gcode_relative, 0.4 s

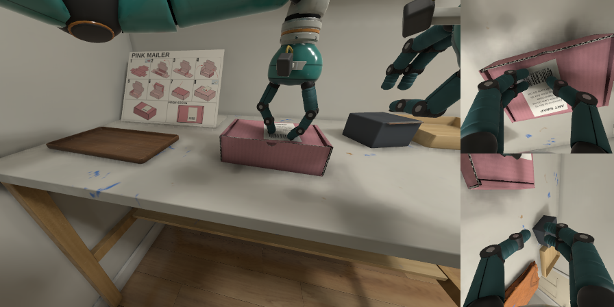R 498 -188 960, 79 -3 -61, 61 -4 79, 21, tips 0 -19 145, 12 18 147, -12 19 146. L 521 -25 882, 0 1 -100, 36 93 1, 28, tips 0 24 145, 12 -21 147, -12 -22 146. Base. Head 12 28. Camera 191 19 988, 86 18 -47, 21 -98 0

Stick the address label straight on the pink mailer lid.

T1 G91 G1 X0.0 Y0.0 Z0.0 A0.0 B0.0 C0.0 S20.2
T2 G91 G1 X-0.4 Y2.2 Z32.3 A0.0 B0.0 C0.0 S27.6
